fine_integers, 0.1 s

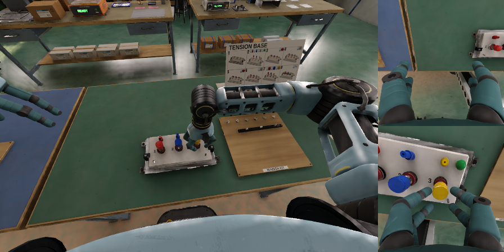R 373 -81 96, 0 0 -100, 19 -98 0, 33, tips 18 -24 131, 19 24 131, -19 23 131, -19 -23 131. L 378 362 310, 0 0 -100, 0 -100 0, 112, tips 19 66 131, 19 -66 131, -19 -66 131, -19 66 131. Base. Camera 125 -8 569, 57 -8 -82, -13 -99 0
37262,-8058,9587,31278,2939,17,3259,1833,-2432,13084,1857,2448,13102,-1857,2339,13069,-1857,-2346,13072,37838,36216,31042,31408,5,-34,11170,1856,6611,13104,1857,-6610,13103,-1857,-6609,13103,-1857,6614,13101,0,0,0

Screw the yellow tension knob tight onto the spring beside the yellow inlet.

37817,-9053,9549,28946,12208,-2,3228,1832,-2455,13074,1857,2493,13082,-1857,2394,13047,-1857,-2361,13048,37829,36203,31040,31424,2,-36,11170,1856,6611,13104,1857,-6610,13103,-1857,-6609,13103,-1857,6615,13101,7,-13,-4
